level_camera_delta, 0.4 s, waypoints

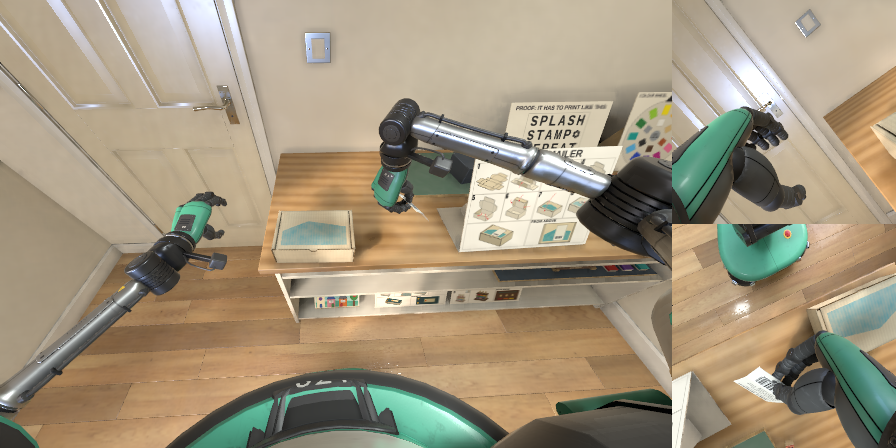R 178 390 399, 63 68 37, -59 73 -35, 0, tips 14 41 124, 23 53 124, 6 53 125, -10 43 56, -22 42 51. L -303 447 392, 1 77 64, -1 64 -77, 62, tips 15 -9 124, 21 -85 125, 4 -85 126, -12 -86 121, -28 -88 110. Base. Head -6 48. Camera 1399, 0 77 64, 100 -1 0

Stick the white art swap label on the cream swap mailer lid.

R501500500500500500500t499507498i499497499m499497498r500500500l500500500 L501500500500500500499t500499500i500500500r500500500 B510519470
